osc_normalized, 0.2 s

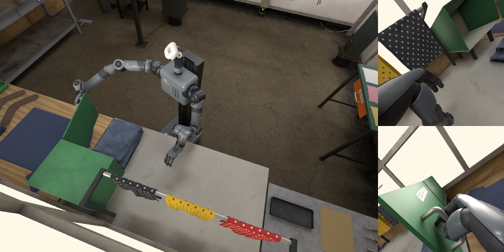R 690 -342 1114, -11 96 -25, 99 11 0, 0, tips 14 46 120, 24 49 124, 6 52 124, -13 46 119. L 538 381 1039, 24 2 -97, -97 -11 -24, 62, tips 17 -7 123, 27 -86 124, 6 -86 125, -16 -86 121. Base. Camera 849 749 2290, -41 -31 -86, -66 75 5

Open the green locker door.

[0.024, -0.026, -0.002, -0.001, 0.001, 0.015, 1.00, 0.000, 0.000, 0.000, 0.000, 0.000, 0.000, 0.000, 0.000, 0.000, 0.000, 0.000, 0.000, 0.000, 0.000, 0.000, 0.000, 0.000, 0.000, -0.31, 0.000, 0.000, 0.000, 0.000, 0.000, 0.000, 0.000, 0.000, 0.000, 0.000, 0.000, 0.000, 0.000, 0.000, 0.000]
